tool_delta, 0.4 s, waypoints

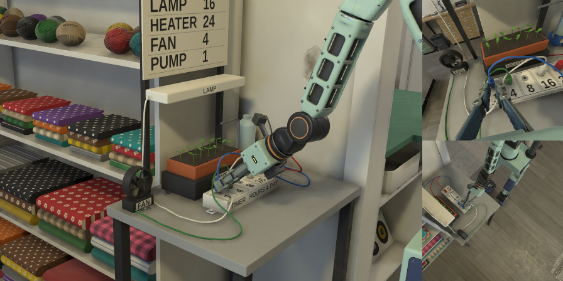R 45 469 1146, -58 66 49, 65 0 76, 14. Camera 538, 1 30 95, 100 -2 0

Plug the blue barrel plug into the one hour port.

R487500510500499500486
